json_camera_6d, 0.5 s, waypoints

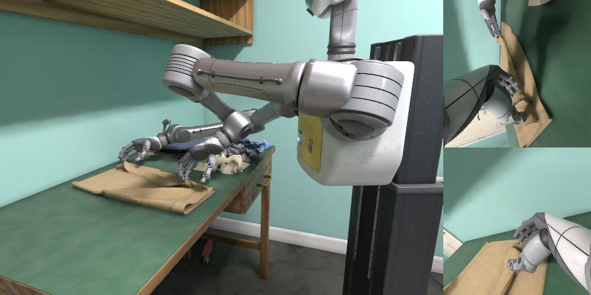R -366 42 1162, -33 62 -71, -93 -8 37, 54, tips 13 16 134, 25 86 136, 6 86 135, -11 86 131. L -89 104 942, -29 84 -46, 88 4 -48, 54, tips 13 -16 134, 25 -86 136, 6 -86 135, -11 -86 131. Base. Camera 1171, -1 -97 -25
{"right": {"position": [-0.366, 0.042, 1.162], "rotation": [-0.169, -0.783, -0.599, -0.928, -0.079, 0.365], "gripper": 0.054, "thumb": [0.013, 0.016, 0.134], "index": [0.025, 0.086, 0.136], "middle": [0.006, 0.086, 0.135], "ring": [-0.011, 0.086, 0.131]}, "left": {"position": [-0.089, 0.104, 0.942], "rotation": [0.380, 0.538, 0.752, 0.878, 0.045, -0.476], "gripper": 0.054, "thumb": [0.013, -0.016, 0.134], "index": [0.025, -0.086, 0.136], "middle": [0.006, -0.086, 0.135], "ring": [-0.011, -0.086, 0.131]}, "base": [0.000, 0.000, 0.000]}

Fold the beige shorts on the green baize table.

{"right": {"position": [-0.329, -0.018, 1.225], "rotation": [-0.250, -0.594, -0.765, -0.929, -0.076, 0.363], "gripper": 0.054, "thumb": [0.012, 0.015, 0.134], "index": [0.025, 0.086, 0.136], "middle": [0.006, 0.086, 0.135], "ring": [-0.011, 0.087, 0.131]}, "left": {"position": [-0.070, 0.053, 0.973], "rotation": [0.478, 0.234, 0.846, 0.866, 0.035, -0.499], "gripper": 0.054, "thumb": [0.013, -0.016, 0.134], "index": [0.025, -0.086, 0.136], "middle": [0.006, -0.086, 0.135], "ring": [-0.011, -0.086, 0.131]}, "base": [0.000, 0.000, 0.000]}
